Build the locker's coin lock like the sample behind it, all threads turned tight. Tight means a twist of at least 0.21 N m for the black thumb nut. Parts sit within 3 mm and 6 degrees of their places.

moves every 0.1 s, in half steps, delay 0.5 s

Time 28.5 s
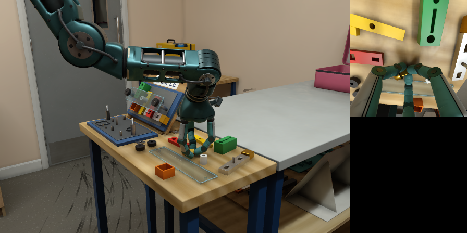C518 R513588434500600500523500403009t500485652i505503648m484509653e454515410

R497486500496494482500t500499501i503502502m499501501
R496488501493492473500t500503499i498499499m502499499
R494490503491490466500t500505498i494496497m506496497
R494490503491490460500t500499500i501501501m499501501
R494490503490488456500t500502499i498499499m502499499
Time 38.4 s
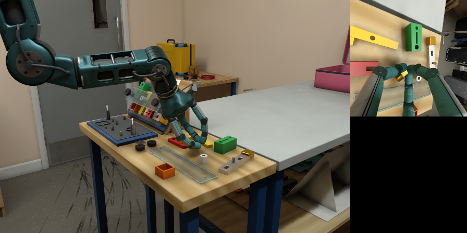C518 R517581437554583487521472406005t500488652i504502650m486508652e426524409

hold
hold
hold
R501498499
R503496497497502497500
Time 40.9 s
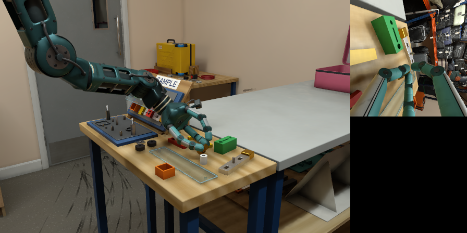C518 R519581433563539433468434432012t500494653i513508652m481511657e431522420

R496498504
R494498503501500501500
R494500506503500503500
R494500506
R494500506503500503500
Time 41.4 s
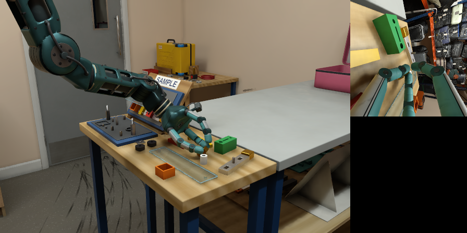C518 R519582434563536431465434434012t500494653i513508652m481511657e433521422

R496500504504500504500
R497500506504500504500
R496500504504500504500
R494500506504500504500
R494500506506500506500
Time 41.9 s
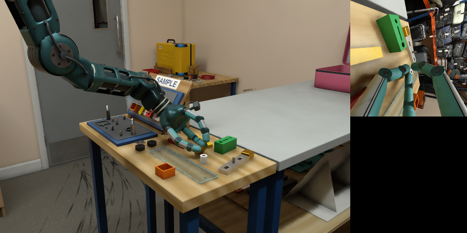C518 R518582435562538432466434433012t500494653i513508652m481511657e432521421

R496502504507500507500
R497502503507500507500
R496502504507502507500
R496502504507500507500
hold
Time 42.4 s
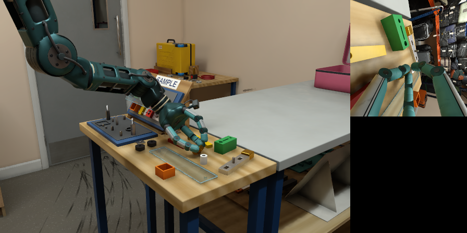C518 R516582436561543433469436430012t500495652i513508652m481511657e431522421

R499502501501500501500
hold
hold
R500496500
R500492500
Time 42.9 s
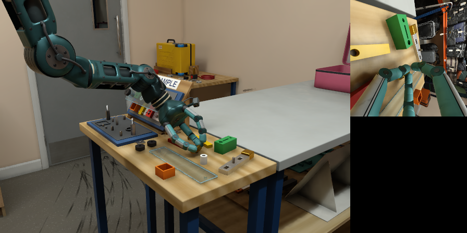C518 R516583438558551436473438426012t500495652i513508652m481511657e431522420

R500484500500498500500
R500476500500494500500
R499472499500486500500
R497474497500476500500
R494478494499464501500
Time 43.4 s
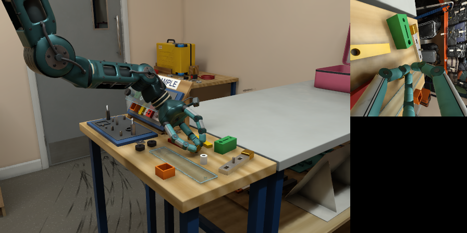C518 R515583438557551436473438426012t500495652i513508652m481511657e431522420

R494484494499456501500
R494490494499452499500
R494496494501450496500
R493500496500450494500
R490500496501454493500
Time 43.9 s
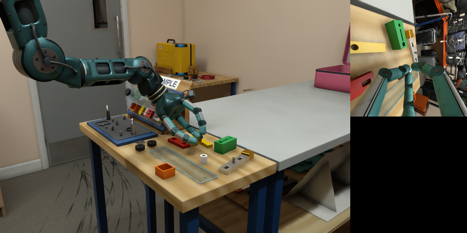C518 R515577438565552445483439423012t500495652i513508652m481511657e426523415

R489500497503458492500
R487500496501460490500
R486500497501462490500
R484500499504464490500
R483502497507464490500
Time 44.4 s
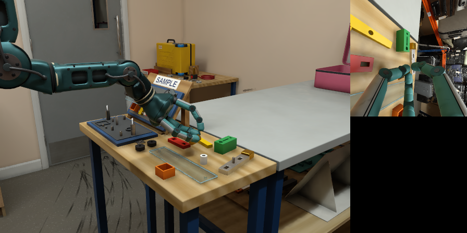C518 R514575437584550478516439423012t500495652i513508652m481511657e413525404

R482502496507462490500
R480502497507460490500
R476500499508458489500
R475500497511454486500
R473502499514454486500
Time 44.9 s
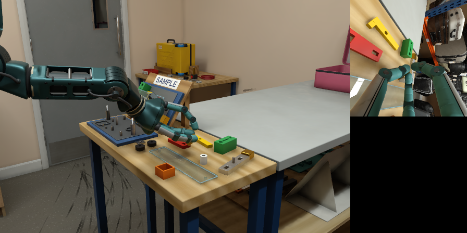C518 R510575437590543510537439430012t500495652i513508652m481511657e404524402

R473502499516456487500
R473502499514458489500
R473502499516464490500
R475502500514468492500
R475504500514474492500
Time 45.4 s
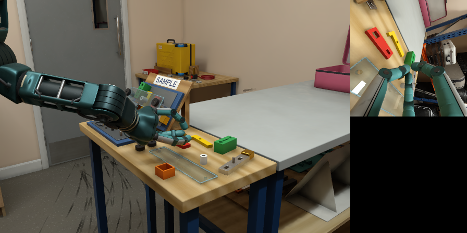C518 R504575437583531546555440442012t500495652i513508652m481511657e403524406

R477508500514480494500
R479512501513486496500
R483514503510492496500
R487516501506496497500
R492516500504498499500
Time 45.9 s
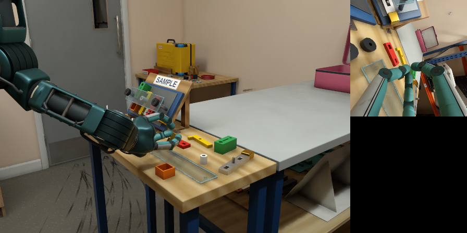C518 R496575438565516575567441454012t500495652i513508652m481511657e414525405

R497514500
R500510500
R500506500
hold
hold
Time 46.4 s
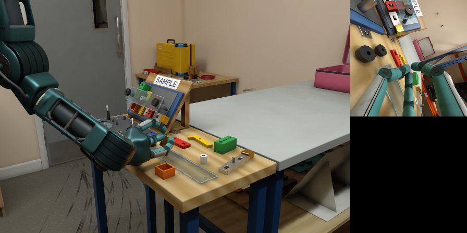C518 R491579438558506581569443455012t500495652i513508652m481511657e421525403

R497502500500504494500
R493504499503508489500
R492504497504508487500
R493504499503506489500
R497502500501504493500
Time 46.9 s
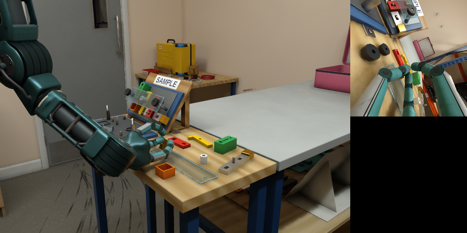C518 R491580438558505581569443455012t500495652i513508652m481511657e424524402

hold
hold
Rt500497500i504502500m505497498
R499502501501500499500t500499500i501501500m502499499
R497502500m499500500
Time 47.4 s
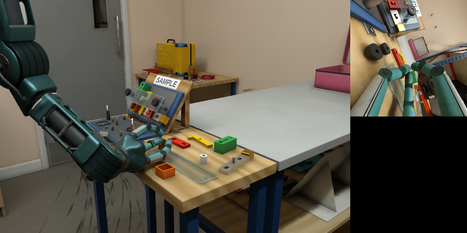C518 R490581438562498578561438450012t500495652i513508652m481511657e422524402

R497500497m498501500
R497498497t500499500i501500500m498501500
R497498497499500501500t500498500i502501500m498501500
R499496499497500503500t500492500i505503500m497501499
R500496497499500504500t500485500i510506500m497502497
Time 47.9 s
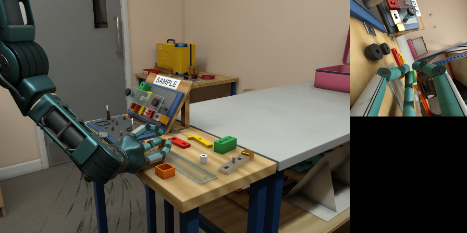C518 R490581438563497578560438449014t500493652i515509652m481511657e422524402

R501492499497500506500t500482500i513508500m495503496
R503490500494500506500t500483500i513508500m494503497
R503486500494500506500i508505500m496502498
R503480500496500507500i503501500
R504474501493500510500i499499500
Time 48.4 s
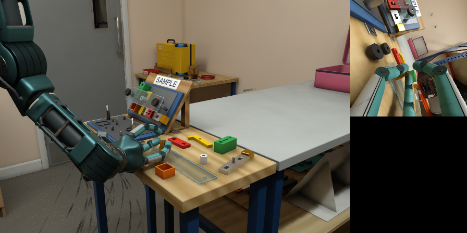C518 R489580437563499578561438450022t500489652i517510652m477513657e420525403

R506468503489500514500i497498500
R506466506487500518500
R506468506486500520500m501500500
R503482503490500513500
hold
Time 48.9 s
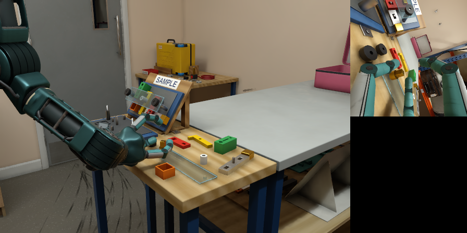C518 R490577437563506578565440453049t500469652i531518652m472516653e416525405

R500500500
hold
hold
hold
R501500501500504506500t500505500i496498500m505497500
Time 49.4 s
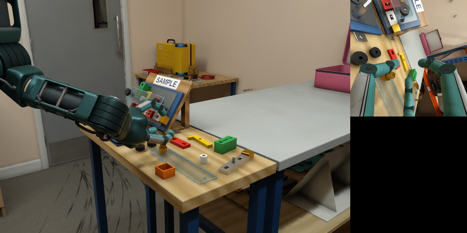C518 R491571438561523576572445459047t500469652i528516652m473516653e410525407

R504498504499510513500t500511500i491495500m510494500
R506498506499520521500i491495500
R508498506497526528500t500505500i496498500m505497500
R508496506496534538500t500502500i496498500m502499500
R510494507494538542500t500503499i497499499m504498498
R510496507494542545500t500507498i492495497m509495496
R511498506496542547500t500501500i499500500m501499500
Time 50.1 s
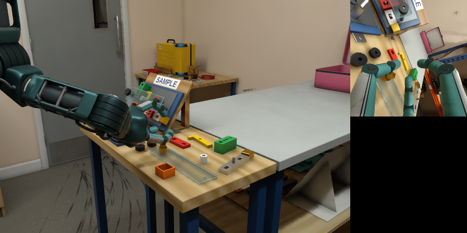C518 R491571438562524575573447457042t500472652i526515652m475514653e409525407

R508500506496542547500t500503499i496498499m504498499
R507500504496542547500t500497501i502501502m496503502
R504502504494542548500t500497501
R503502503494544548500
R501504501494546551500
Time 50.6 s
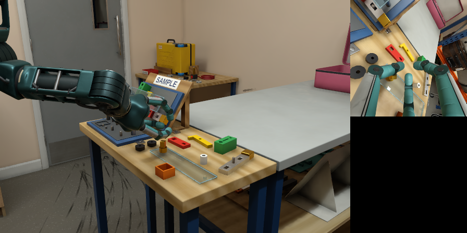C518 R494570439569551552570470435019t500482652i517510651m485508651e402524407

R500506500496546552500
R497508500496544549500
R496510499496542547500
R494510497496536541500
R494508497496532535500
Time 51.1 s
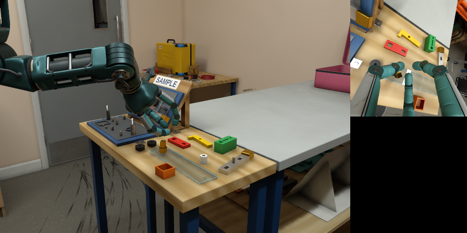C518 R495571439555580524548493413021t500481652i516509652m484509652e406524405

R493506499496526530500
R496504499497522525500
R499504499499516518500
R499504499499512513500
R499502499499506507500
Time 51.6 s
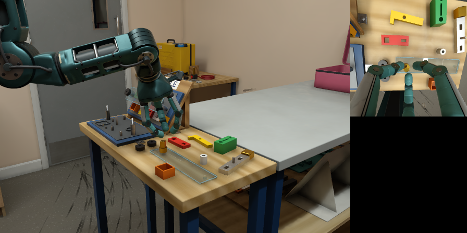C518 R494574439522598505512502401022t500480652i516510652m483510652e419525406

hold
R500500500500502500500
hold
R499500501500500500500
hold
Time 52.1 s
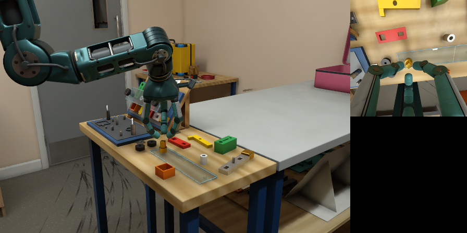C518 R492575438501600500494500400022t500480652i516510652m483510652e426524408

R500500500
hold
R500506500
R499514499500498500500
R499522499500496500500
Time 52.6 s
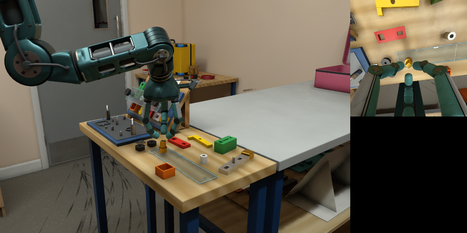C518 R492575438500600500492500400022t500480652i516510652m483510652e426524408

R499526499
R500524500
R500518500
R500510500
hold
hold
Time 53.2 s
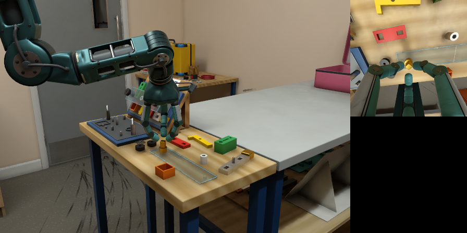C518 R492578438500600500494500400022t500480652i516510652m483510652e426524408

hold
Rt500505500i496498500m504498500
hold
Rt500505500i496497500m504498500
Rt500505500i495497500m504498500
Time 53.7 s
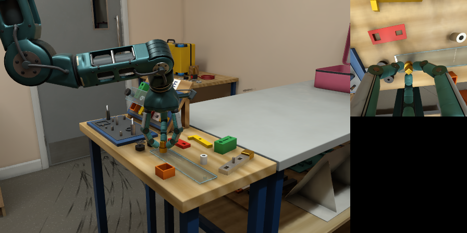C518 R492582438500600500494500400022t500480652i516510652m483510652e426524408

Rt500505500i498499500m501500500
Rt500503499i496498498m504498498
Rt500505497i492495495m509495495
Rt500507495i488493493m513493493
R500494500i489494493
R500480500m511494494
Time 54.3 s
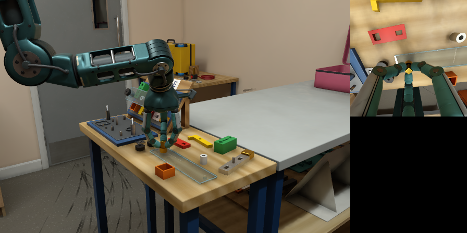C518 R492582438500600500494500400013t500486653i513507653m486508653e426524408

R494466506503496497500
R486458517506490492500
R473456530508482483500i490495495m511494494
R462458541513472473500
R449462554516462470500
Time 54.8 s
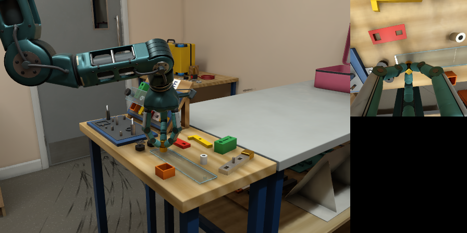C518 R492581438500600500494500400011t500487652i512507652m487507652e426524408

R439462567513452473500
R435464576507446479500
R438472582503444489500
R446482582497448497500
R455490579494452503500
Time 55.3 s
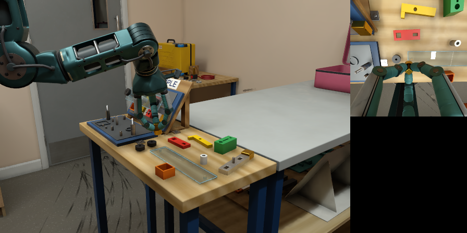C518 R486570445514599508511507401011t500487652i512507652m487507652e418525406

R462506569493458507500t500506497i489495494
R469524559492466508500
R476538544489474508500i489495494m512494493
R486546528492480506500i489495494
R492548514494488506500i489495494m511494494
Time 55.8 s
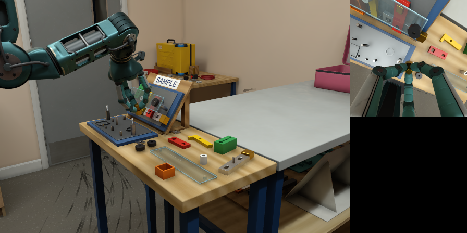C518 R470563466520596520556506417011t500487652i512507652m487507652e414525405

R497542506499494504500i489495494m511494494
R499530501i489496494m511494494
R500518500500498500500i489496494m511494494
R500510500i489496494m511494494
R500502500500500500500i489496495m511494494
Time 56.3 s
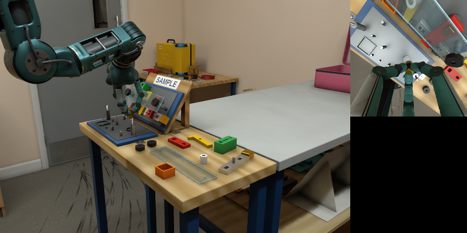C518 R464572478509598516575504434011t500487652i512507652m487507652e423524413

Ri489496495m511494494
Ri489496495m511494494
Ri489496494
Ri489496494
R500500500i489496494
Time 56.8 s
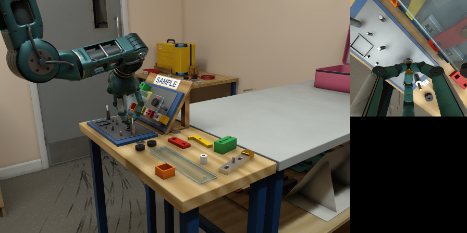C518 R463578479508599515576504436011t500487652i512507652m487507652e424524414

R500502500i489496495
R500504500499498499500i489496495
R499506499i489496495
R499508499i489496494m512494494
R499508499i489496494m512494494
